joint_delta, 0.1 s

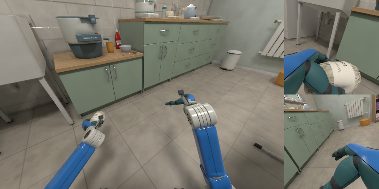R joints 21 14 -7 137 -8 -94 91, 570 -181 486, 71 46 -53, 54 -84 0, 96, tips 15 -12 123, 21 106 124, 4 106 125. L joints 6 28 -18 117 -26 -80 129, 585 301 299, 82 -10 -56, -12 -99 1, 58, tips 15 -7 124, 21 -80 126, 4 -80 126. Torso joints 10. Base. Head 0 34. Camera 140 0 819, 82 0 -57, 0 -100 0

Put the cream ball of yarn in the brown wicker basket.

Rt500500500i500500500m500500500 L525519505578567466434485t501488500i500506499m500506499 B500500500
